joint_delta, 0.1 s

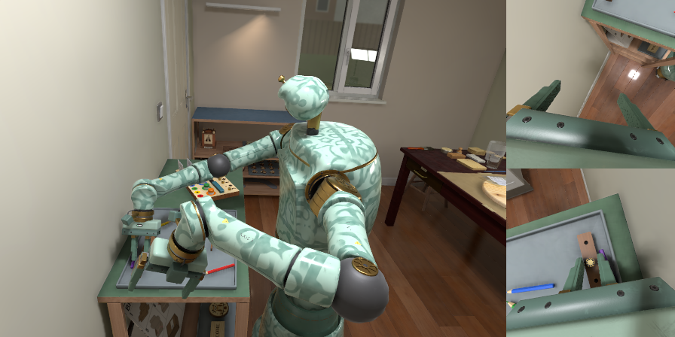R joints 78 -5 -67 38 -128 83 108, 615 62 41, 5 42 -91, 99 -10 1, 26. L joints 122 80 -106 118 110 -85 -18, 486 372 220, 42 -9 -90, -90 -16 -41, 105. Torso joints 300. Base. Camera 367 873 735, -11 -90 -41, -99 10 6

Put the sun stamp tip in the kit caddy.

R500499500500500501501487 B500500500
